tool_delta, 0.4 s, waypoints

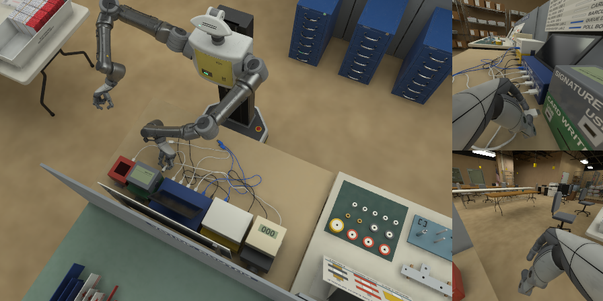R -746 1616 1032, 2 85 -53, -100 0 -5, 10, tips 17 32 122, 18 70 123, 7 47 80, -11 43 71. L -435 1797 750, -28 76 -58, -90 0 44, 1, tips 18 -41 122, 18 -67 124, 7 -48 67, -12 -46 61. Base. Camera 1838, -5 90 43, 100 5 0

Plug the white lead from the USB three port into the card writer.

R500500500500500500499t500500500i500500500m500500500r500500499 L502500522500500499499t505465477i509539471m500500500r500500499 B500500500
